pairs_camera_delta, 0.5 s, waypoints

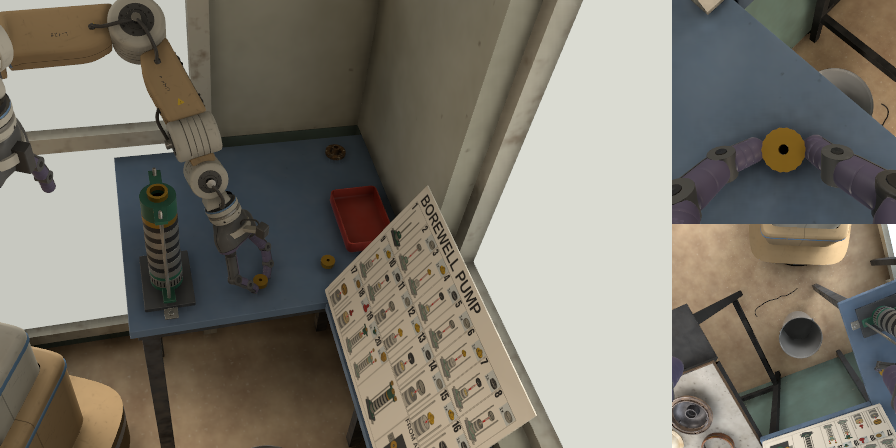R -360 4 796, -12 66 74, 17 -72 67, 126, tips 0 -74 146, 0 74 147. L -144 103 1314, 33 79 52, -50 61 -62, 23, tips 0 20 146, 0 -20 147. Base. Camera 1080, 11 -66 -75

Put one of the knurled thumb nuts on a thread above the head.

R: position x=+0 y=+0 z=+0 | L: position x=+0 y=-12 z=-12 rotation rx=+0.2 ry=-0.2 rz=-0.8 grip=-14 thumb thumb_x=+0 thumb_y=-5 thumb_z=-2 index index_x=+0 index_y=+7 index_z=-2
